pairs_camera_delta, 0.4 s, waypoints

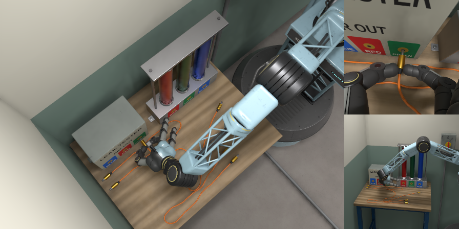R -104 124 1417, -50 -29 82, 72 -67 20, 7, tips 0 -18 158, 30 125 156, 0 12 161, -30 127 155. Base. Camera 1448, 0 -29 -96

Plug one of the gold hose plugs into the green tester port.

position x=-4 y=-5 z=+2 rotation rx=+0.0 ry=+0.0 rz=+0.1 grip=-7 thumb thumb_x=+0 thumb_y=+23 thumb_z=-16 index index_x=+0 index_y=+1 index_z=-1 middle middle_x=+0 middle_y=-35 middle_z=-29 ring ring_x=+0 ring_y=+0 ring_z=+0 | base forward=+0 left=+0 turn_left=+0.0
